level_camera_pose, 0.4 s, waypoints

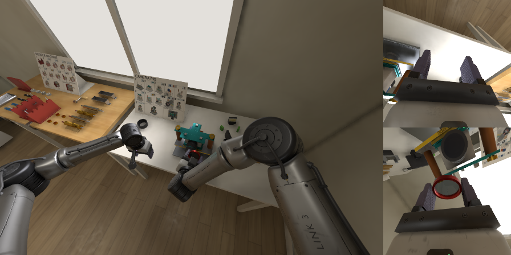R 10 567 251, 27 44 86, -88 -25 41, 56. L -244 608 289, 1 100 0, -99 1 17, 66. Base. Camera 777, 0 80 60, 100 0 0
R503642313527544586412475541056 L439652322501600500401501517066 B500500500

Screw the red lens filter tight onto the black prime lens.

R498649312529525593410539518047
